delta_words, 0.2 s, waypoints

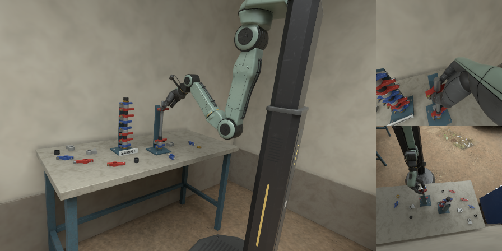R -138 182 1287, -57 82 -6, -10 0 100, 14, tips 20 33 148, 21 77 150, 8 54 76, -13 52 67. Base. Camera 1205, 2 21 98, 100 -9 0

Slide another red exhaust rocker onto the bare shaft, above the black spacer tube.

R right 1 down 46 tipaway 0 close 14t502518495i503482494m500500500r500499500
